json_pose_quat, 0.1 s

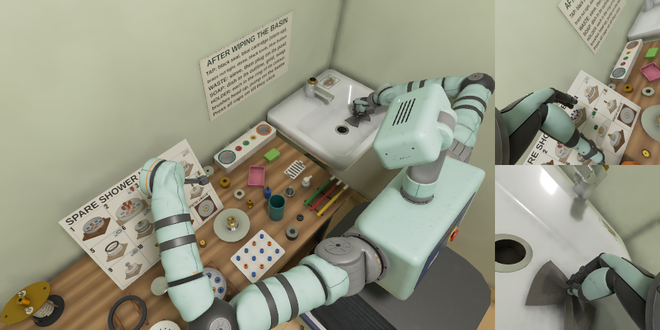R 482 -508 3, 0 0 -100, 99 -16 0, 0, tips 13 33 104, 20 41 105, 5 42 105. L 520 382 314, 0 0 -100, -94 34 0, 81, tips 13 10 103, 18 -89 104, 3 -90 105. Base. Camera 67 517 968, 46 -39 -80, -68 -73 -4
{"right": {"position": [0.482, -0.508, 0.003], "rotation": [0.001, 0.763, 0.647, -0.001], "gripper": 0.000, "thumb": [0.013, 0.033, 0.104], "index": [0.020, 0.041, 0.105], "middle": [0.005, 0.042, 0.105]}, "left": {"position": [0.520, 0.382, 0.314], "rotation": [0.000, 0.573, -0.819, -0.001], "gripper": 0.081, "thumb": [0.013, 0.010, 0.103], "index": [0.018, -0.089, 0.104], "middle": [0.003, -0.090, 0.105]}, "base": [0.000, 0.000, 0.000]}

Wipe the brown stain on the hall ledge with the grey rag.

{"right": {"position": [0.454, -0.510, 0.000], "rotation": [0.000, 0.763, 0.647, -0.002], "thumb": [0.023, 0.082, 0.062], "index": [0.010, 0.014, 0.087], "middle": [0.002, 0.017, 0.085]}, "left": {"position": [0.519, 0.381, 0.314]}}
